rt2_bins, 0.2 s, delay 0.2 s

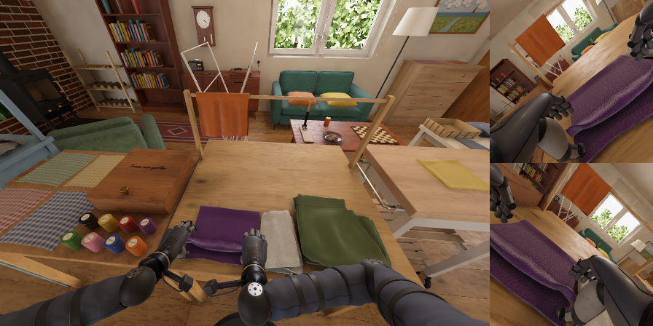R 363 -12 838, 34 -2 -94, 94 -4 34, 60, tips 15 9 124, 21 84 126, 4 85 125, -12 85 121, -28 87 109. L 387 196 839, 34 -7 -94, -92 18 -34, 60, tips 15 -9 125, 21 -84 125, 4 -84 126, -13 -85 121, -28 -87 109. Base. Head 0 41. Camera 134 0 1437, 75 0 -66, 0 -100 0

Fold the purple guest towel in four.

0 129 128 132 127 136 143 94 128 128 128 128 128 128 128 128 128 128 128 128 128 128 128 129 127 132 131 136 113 94 128 128 128 128 128 128 128 128 128 128 128 128 128 128 128 128 128 128 128 128
